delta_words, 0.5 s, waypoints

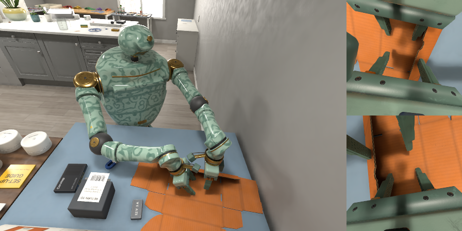R 119 672 363, 55 83 -8, -14 0 -99, 55. L 175 630 373, -1 100 -5, 18 5 98, 70. Base. Camera 690, 3 63 78, 100 -5 0

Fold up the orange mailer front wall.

R right 1 down 13 near 2 tipleft 1 open 1 L right 14 down 10 away 44 tipaway 6 tipleft 21 close 10 B500500500
